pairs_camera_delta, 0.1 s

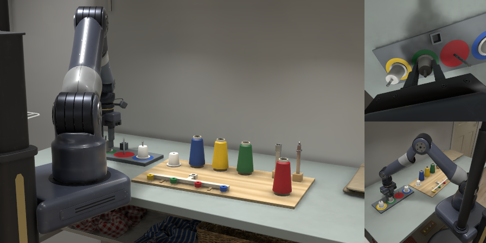R -282 82 1950, 0 98 21, 87 10 -48, 35. Camera 544, 0 -98 -21

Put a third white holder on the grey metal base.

position x=+1 y=+0 z=+0 rotation rx=+0.0 ry=+0.0 rz=-0.1 grip=+19
